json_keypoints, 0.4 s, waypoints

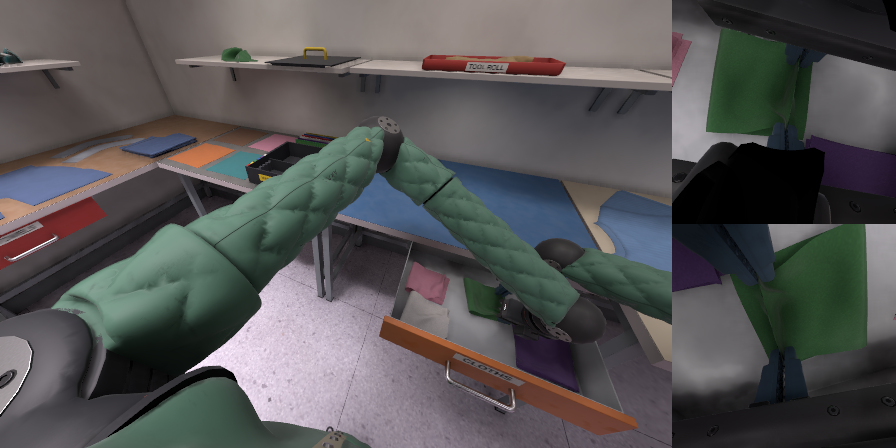R 685 -268 662, 16 12 -98, 2 99 13, 4. L 594 -267 662, 43 10 -90, -2 -99 -12, 2. Base. Camera 139 29 1262, 69 31 -65, 41 -91 -1
{"right": {"points": [665.9, -282.3, 779.9, 685.2, -279.8, 660.9, 685.6, -255.7, 663.9]}, "left": {"points": [542.2, -279.1, 769.6, 593.8, -277.8, 660.7, 594.2, -256.0, 663.4]}, "base": [0.0, 0.0, 0.000]}

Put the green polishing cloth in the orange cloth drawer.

{"right": {"points": [664.8, -294.1, 788.7, 684.1, -302.7, 668.3, 684.8, -256.2, 674.2]}, "left": {"points": [538.5, -287.3, 776.1, 589.5, -294.2, 666.1, 590.4, -256.5, 670.7]}}
